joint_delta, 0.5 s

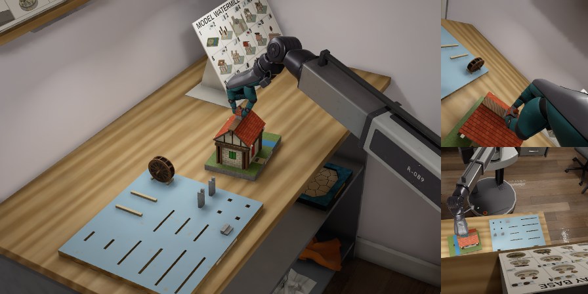R joints 40 100 203 18 -67 -31, 678 -444 1019, 2 -2 -100, 98 -19 2, 0, tips 16 35 122, 16 61 122, 7 33 70, -8 28 64, -17 31 56. Torso joints 592. Base. Camera 345 1084 1954, 20 -80 -56, -97 -24 -2

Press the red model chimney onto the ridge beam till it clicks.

R499493499500504498501t503528486i505472489m500500500r500500498l501500501
